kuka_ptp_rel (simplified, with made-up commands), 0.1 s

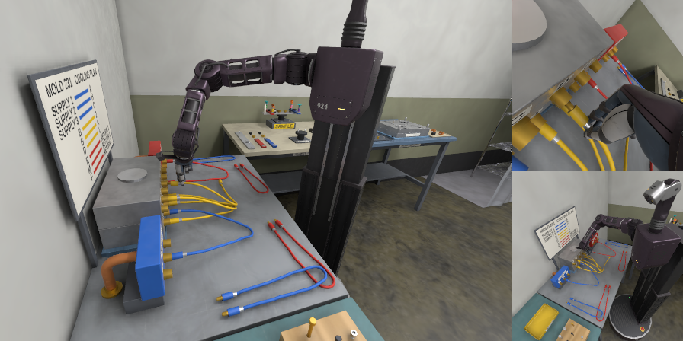R joints 81 59 -125 84 -106 75 -23, 393 -424 119, 4 10 -99, -54 -84 -11, 5, tips 13 25 106, 21 43 106, 4 42 107, -9 36 47, -18 35 43. Torso joints 840. Base. Camera 909 234 572, -76 -49 -44, -57 82 7

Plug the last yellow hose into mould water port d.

GRIP(0.3)
